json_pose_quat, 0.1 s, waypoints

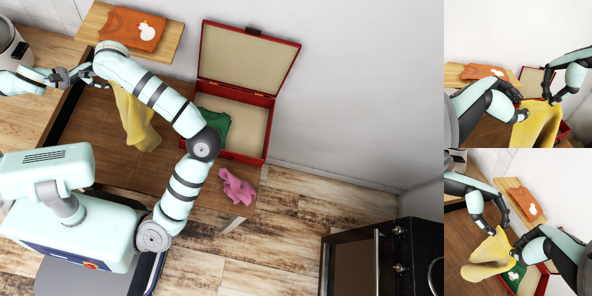R 439 -17 1272, -20 -4 -98, 96 17 -20, 0, tips 16 39 102, 17 47 105, 4 45 104. L 452 43 1251, 0 -89 -45, -100 0 0, 20, tips 13 -25 103, 17 -57 104, 3 -58 104. Base. Camera -6 -322 2036, 40 -2 -92, 23 -97 12
{"right": {"position": [0.439, -0.017, 1.272], "rotation": [0.064, -0.639, -0.762, 0.078], "gripper": 0.000, "thumb": [0.016, 0.039, 0.102], "index": [0.017, 0.047, 0.105], "middle": [0.004, 0.045, 0.104]}, "left": {"position": [0.452, 0.043, 1.251], "rotation": [0.369, 0.602, -0.603, 0.371], "gripper": 0.020, "thumb": [0.013, -0.025, 0.103], "index": [0.017, -0.057, 0.104], "middle": [0.003, -0.058, 0.104]}, "base": [0.000, 0.000, 0.000]}

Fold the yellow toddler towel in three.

{"right": {"rotation": [0.065, -0.641, -0.761, 0.074], "thumb": [0.017, 0.061, 0.089], "index": [0.016, 0.028, 0.096], "middle": [0.004, 0.039, 0.101]}, "left": {"position": [0.453, 0.035, 1.248], "rotation": [0.369, 0.604, -0.603, 0.368], "gripper": 0.026, "thumb": [0.013, -0.019, 0.105], "index": [0.018, -0.058, 0.106], "middle": [0.003, -0.059, 0.105]}}
